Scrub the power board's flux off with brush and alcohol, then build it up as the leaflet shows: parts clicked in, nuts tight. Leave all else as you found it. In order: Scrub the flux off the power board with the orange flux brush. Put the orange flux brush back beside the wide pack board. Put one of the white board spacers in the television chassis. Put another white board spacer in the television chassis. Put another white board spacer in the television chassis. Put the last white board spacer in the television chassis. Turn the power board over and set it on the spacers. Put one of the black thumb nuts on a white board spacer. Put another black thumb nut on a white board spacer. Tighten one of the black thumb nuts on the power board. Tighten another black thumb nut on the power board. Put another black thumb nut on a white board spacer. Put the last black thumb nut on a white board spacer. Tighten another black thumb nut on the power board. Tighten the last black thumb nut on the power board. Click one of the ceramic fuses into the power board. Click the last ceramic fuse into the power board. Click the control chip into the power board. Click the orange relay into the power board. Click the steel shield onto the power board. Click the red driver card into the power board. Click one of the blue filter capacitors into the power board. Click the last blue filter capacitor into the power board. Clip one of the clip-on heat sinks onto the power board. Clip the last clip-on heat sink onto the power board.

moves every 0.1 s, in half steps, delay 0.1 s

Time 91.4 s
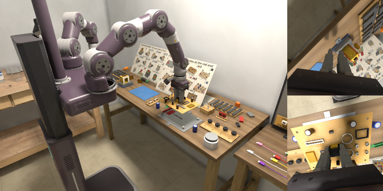C528 R546642493500600501439499580028e513527471 L429653602534579551499446584016e407538569

R503572494 L405472495454438510507
R498564500 L410464480456438508500
R496542499 L422460468460442505508
R498518500 L434458460465446504500
L445460458467450504504
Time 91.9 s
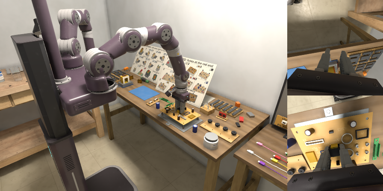C528 R547656492500600501439499579028e517539473 L407643597507596528452479585029e400520566

L457462458471456503500
L467464460475462502504
L472466463478466500500
L476468465480472498500
L482470464482474499500
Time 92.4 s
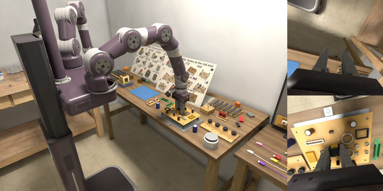C528 R547656492500600501439499579028e516539473 L398634586500600506425496566037e395511561

L488478474488482500500
L494490487494492501500
L499498496498498502503
hold
hold
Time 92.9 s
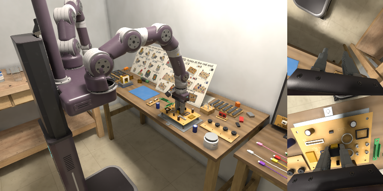C528 R547656492500600501439499579028e516539473 L396631583500600500419500559040e395508560

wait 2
R498500498
R498504498498500498500
R498506498
R498508500 L498498500
R498508498
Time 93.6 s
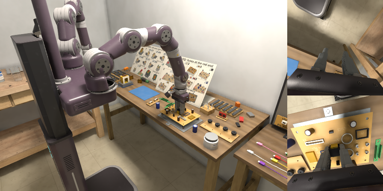C528 R547658492501600500439500580028e516540474 L396631583500600500419500559040e395508560

R498508498
R498510498
R498512498500500498500
R500508500
R498508498
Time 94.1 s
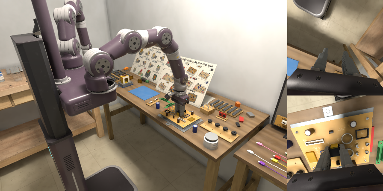C528 R547661492501600500439500579028e517543474 L396631583500600500419500559040e395508560

R498508498
R498510498
R498498498
hold
hold
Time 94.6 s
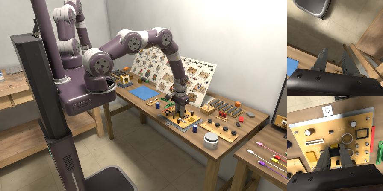C528 R547661492501600501439500579028e517543474 L396632583500600500419500559040e395509560

hold
hold
hold
R498498500500500500510
hold
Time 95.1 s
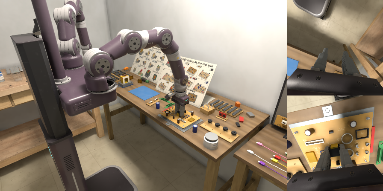C528 R547661492501600501439500579033e517543474 L396631583500600500419500559040e395508560

hold
hold
R500490498
R500464498
R500444498
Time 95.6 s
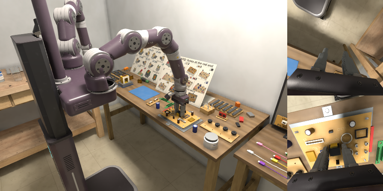C528 R547658492501600501439500579038e516540473 L396631583500600500419500559040e395508560

R498442498
R498452498
R500474498
hold
hold
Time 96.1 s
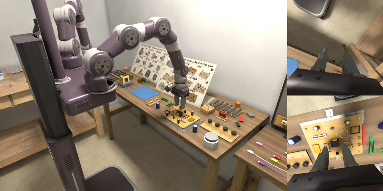C528 R547648492501600501439500579038e515532472 L396631583500600500419500559040e395508560

hold
hold
B503496500
B510487500
B518477501
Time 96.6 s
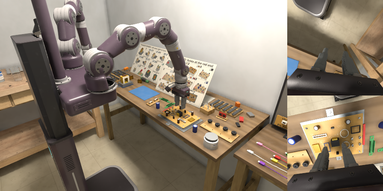C528 R548647492501600500439501579038e518532471 L398632583500600500419500559040e398508559

B525469501
B531461501
B535455501
B538452501
B538452501
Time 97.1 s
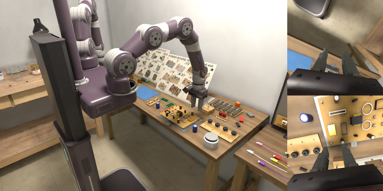C528 R576648485501600501439500579038e545532465 L426631575500600500419500559040e424508552

B537453501
B534457500
B529463500
B523471501
B516480501
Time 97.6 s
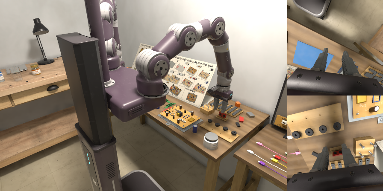C528 R604649478500600501439500579038e571532458 L453631568499600500419499558040e451508545

B507490500
hold
hold
hold
hold
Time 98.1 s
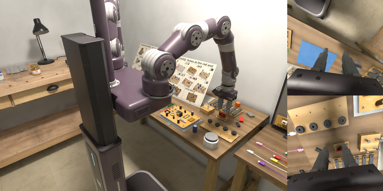C528 R606648477501600501438500579038e574532457 L454631567500600500419500558040e454508544

hold
hold
hold
hold
hold
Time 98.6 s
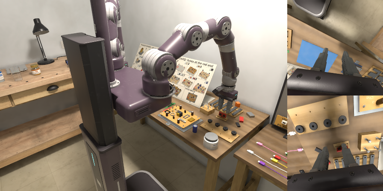C528 R606648477501600501439500579038e574532457 L455631568500600500419500558040e454508545

R488502498500482500500
R476506496500460500504
R465508494500444500500
R459510493500434500503
R454512494500430502500
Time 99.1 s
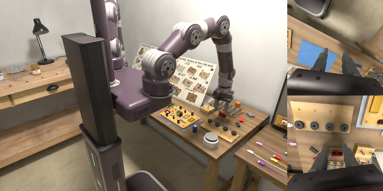C528 R599650477501600501413500549044e573531459 L455631568500600500419500558040e454508545

R454512494500428502500
R455512492500428500500
R457516492500432500503
R470526495500452502500
R484534497500474502500
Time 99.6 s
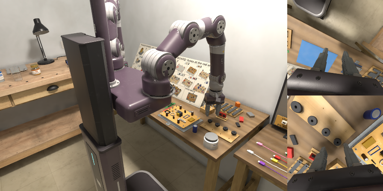C528 R588657475500600500401500488047e570533462 L455631568500600500419500558040e454508545

R494522499500490500500
R496506497
hold
hold
R499506492500500500490
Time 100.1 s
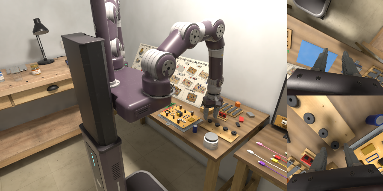C528 R587659475500600500401500485047e571535462 L455631568500600500419500558040e454508545

R500514488
R499520492
R499522496
R498514498
R498504498
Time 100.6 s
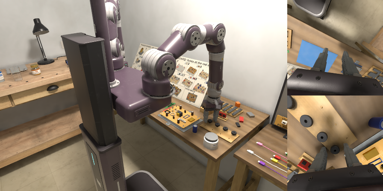C528 R587664474500600500401500485037e572540462 L455631568500600500419500558040e454508545

R500498498500500498463
hold
hold
R498494498
R498472498
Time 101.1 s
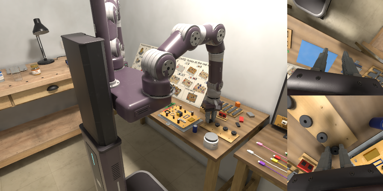C528 R587663474501600500401500485024e572539462 L455631568500600500419500558040e454508545

R498448500500498500500
R485426505500490500500
R468420511500480502500
R439446522500462502500
R413478531500446502500
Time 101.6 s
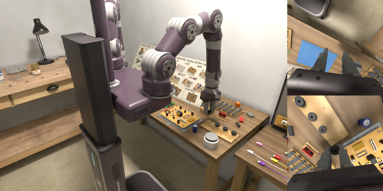C528 R580647477501600500405501469024e564523463 L455631567500600500419500558040e454508545

R402494536500438502500
R400498535500436502500
R401500533502436502500
R401500533502434502500
R403500534500432500500
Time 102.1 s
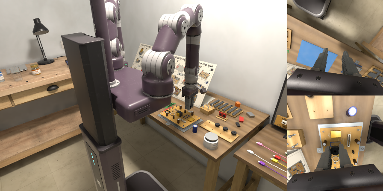C528 R553646487500600500439500421024e546521475 L455631568500600500419500558040e454508545

R402498536500432500500
R400498535502432500500
R401502531502432502500
R408514528500436502500
R419526522500444502500
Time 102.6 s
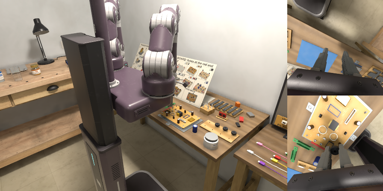C528 R527647497501600500498500400024e525521485 L455631568500600500419500558040e454508545

R449538513502466502500
R482544501502488502500
R497532495
hold
hold
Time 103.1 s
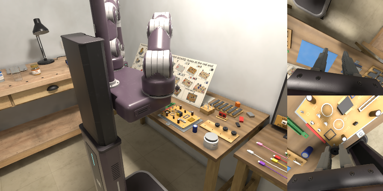C528 R521655499500600500513500401024e520529490 L455631568500600500419500558040e454508544

hold
R498500500
R500504502502500500500
R500508502
R500510500
